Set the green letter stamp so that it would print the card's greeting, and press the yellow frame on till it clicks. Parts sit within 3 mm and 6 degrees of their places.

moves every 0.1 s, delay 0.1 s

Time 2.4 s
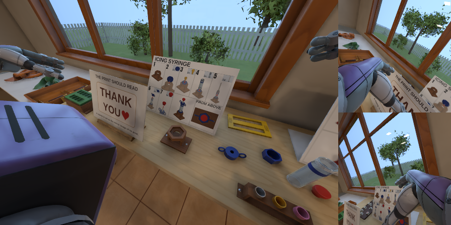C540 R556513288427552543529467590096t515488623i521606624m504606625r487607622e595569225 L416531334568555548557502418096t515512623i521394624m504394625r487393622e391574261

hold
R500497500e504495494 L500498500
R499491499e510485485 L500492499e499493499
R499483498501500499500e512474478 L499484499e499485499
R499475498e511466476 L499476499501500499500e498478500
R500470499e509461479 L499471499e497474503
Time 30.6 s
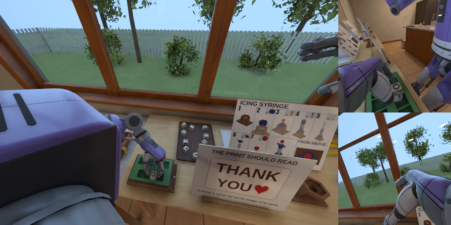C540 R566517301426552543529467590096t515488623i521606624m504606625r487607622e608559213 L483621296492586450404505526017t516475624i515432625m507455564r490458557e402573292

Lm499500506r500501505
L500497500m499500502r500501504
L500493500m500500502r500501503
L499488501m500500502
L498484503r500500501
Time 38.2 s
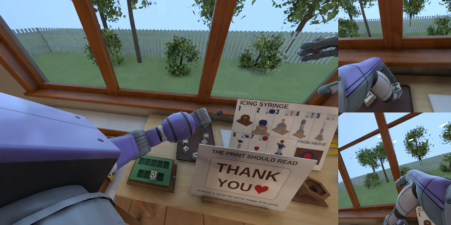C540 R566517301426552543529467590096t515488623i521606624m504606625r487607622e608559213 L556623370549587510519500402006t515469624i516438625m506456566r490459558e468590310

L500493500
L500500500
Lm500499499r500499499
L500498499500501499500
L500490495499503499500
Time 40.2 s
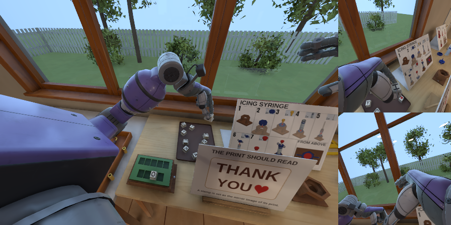C540 R566517301426552543529467590096t515488623i521606624m504606625r487607622e608559213 L534569326537583459438489423007t515469624i516438625m506455563r490457556e445575321

L455510479503520498500
L456519482504519498500
L457528484505520500500
L460532485505520501500e462506467
L465532488504519503500e474507472
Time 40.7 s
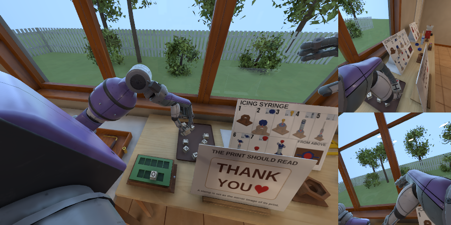C540 R566517301426552543529467590096t515488623i521606624m504606625r487607622e608559213 L512577316524586455415496448007t515469624i516438625m506455563r490457556e420575310

L469533489504519504500
L474530491504519505500
L478529491504519506500
L482527492504519507500
L485526492504518508500
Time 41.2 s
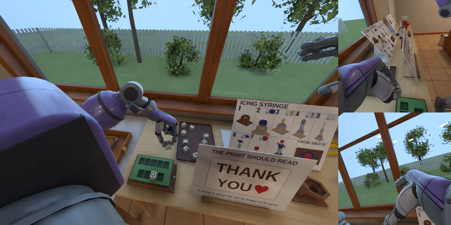C540 R566517301426552543529467590096t515488623i521606624m504606625r487607622e608559213 L497593311503590457403493478007t515469624i516438625m506455563r490457556e411577299

L486527493504518508500
L488529493504517507500
L491532494504515506500
L493534495504513506500t505470487
L496528497503508504500
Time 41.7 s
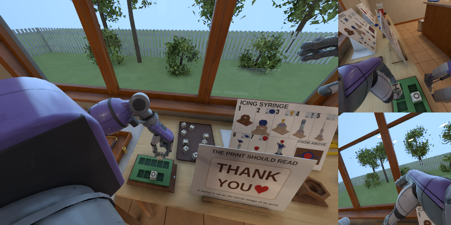C540 R566517301426552543529467590096t515488623i521606624m504606625r487607622e608559213 L490608308480592466402481506007t515469624i516438625m506455563r490457556e410575300

L498520499
L500511500
hold
hold
hold
L500500500500501500500
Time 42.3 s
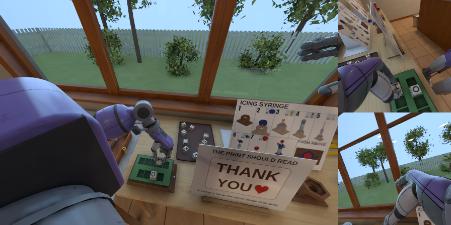C540 R566517301426552543529467590096t515488623i521606624m504606625r487607622e608559213 L489615307476592469403479510007t516468624i516438625m506455563r490457556e411577299

L500501499500502500500
L500503499499502500500
L500505500
L500506500
L500506500
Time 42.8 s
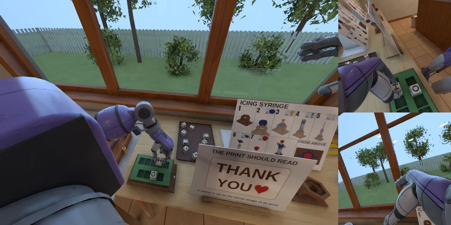C540 R566517301426552543529467590096t515488623i521606624m504606625r487607622e608559213 L489617307476592469403479513007t516468624i516438625m506455563r490457556e411578299

L500505500
L500505500
L500504499
L501502498
L502501497
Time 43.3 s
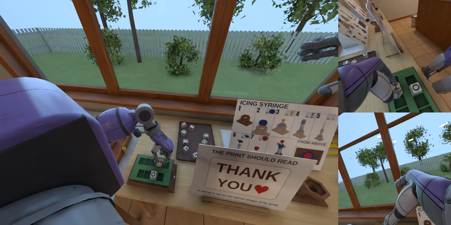C540 R566517301426552543529467590096t515488623i521606624m504606625r487607622e608559213 L489619307476592469403479513007t516468624i516438625m506455563r490457556e411579298

L502500497
L501501499498500497500
L499502502493500493500e499506492
L497504503489500490500
L496505504487500489500
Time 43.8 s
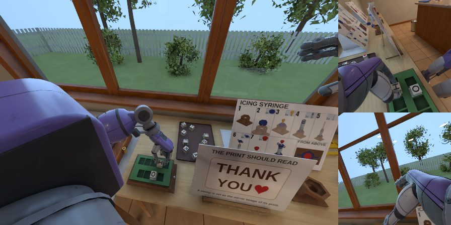C540 R566517301426552543529467590096t515488623i521606624m504606625r487607622e608559213 L490619306481591463402486514007t516469624i516438625m506455563r490457556e411580296

L496505504489500491500
L497504503494500495500
hold
hold
hold
